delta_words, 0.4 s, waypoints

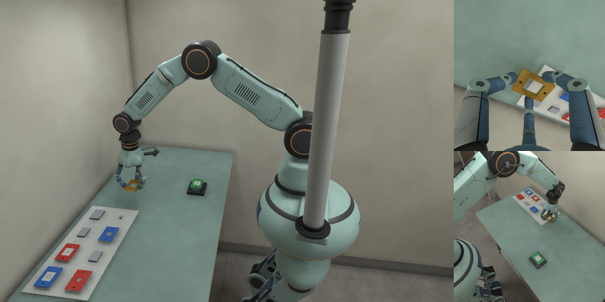R -321 632 916, 0 100 -1, -9 -1 -100, 49, tips 0 -31 146, 29 16 147, -29 16 147. Base. Camera 739, 2 46 89, 100 -5 0

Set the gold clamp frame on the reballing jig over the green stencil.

R right 85 away 48 tipaway 0 close 15t500505499i492497498m509497497 B500500500
